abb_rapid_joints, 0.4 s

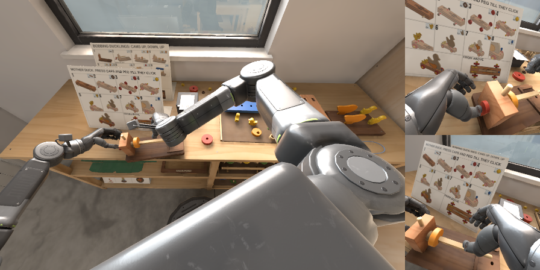R joints 81 27 -104 119 21 -80 134, 460 -5 125, 26 39 -88, 93 -35 12, 43, tips 15 19 125, 21 77 126, 4 77 125, -12 77 121, -27 79 109. L joints 43 44 -52 78 106 -44 0, 523 153 63, -22 -71 -67, -95 30 0, 40, tips 15 -19 125, 21 -75 125, 4 -75 125, -12 -75 122, -27 -77 110. Torso joints 323. Base. Head -27 55. Camera 66 -31 602, 49 -26 -83, -46 -89 1
T_ROB_R: MoveAbsJ [81.2,26.9,-104.5,118.7,20.7,-80.1,133.5], vmax, fine, tool0;
T_ROB_R: g_MoveTo 43.3;
T_ROB_R: Set_thumb [15.1,19.0,124.5];
T_ROB_R: Set_index [21.2,77.4,125.6];
T_ROB_R: Set_middle [3.7,77.2,125.3];
T_ROB_R: Set_ring [-12.2,77.3,121.5];
T_ROB_R: Set_little [-27.4,78.8,108.8];
T_ROB_L: MoveAbsJ [42.8,43.9,-51.7,78.0,106.2,-43.9,-0.3], vmax, fine, tool0;
T_ROB_L: g_MoveTo 40.4;
T_ROB_L: Set_thumb [14.8,-19.3,124.6];
T_ROB_L: Set_index [21.1,-74.7,125.2];
T_ROB_L: Set_middle [4.1,-74.6,125.1];
T_ROB_L: Set_ring [-12.4,-75.1,121.7];
T_ROB_L: Set_little [-27.5,-77.0,109.5];
Set_torso [323.3];
Set_base [0.0,0.0,0.0];
Set_head [-27.2,55.5];

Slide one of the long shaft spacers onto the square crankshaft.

T_ROB_R: MoveAbsJ [90.7,35.8,-107.1,119.1,34.3,-80.8,115.0], vmax, fine, tool0;
T_ROB_R: g_MoveTo 44.2;
T_ROB_R: Set_thumb [15.2,17.0,124.5];
T_ROB_R: Set_index [21.3,76.5,125.6];
T_ROB_R: Set_middle [3.7,76.0,125.3];
T_ROB_R: Set_ring [-12.2,77.2,121.5];
T_ROB_R: Set_little [-27.4,78.9,109.8];
T_ROB_L: MoveAbsJ [42.7,43.9,-51.7,78.0,106.2,-43.8,-0.3], vmax, fine, tool0;
T_ROB_L: g_MoveTo 40.7;
T_ROB_L: Set_thumb [15.1,-19.3,124.7];
T_ROB_L: Set_index [21.9,-74.2,125.4];
T_ROB_L: Set_ring [-12.4,-75.6,121.6];
T_ROB_L: Set_little [-27.5,-76.9,109.5];
Set_base [0.0,-0.1,0.0];
Set_head [-27.3,55.4];
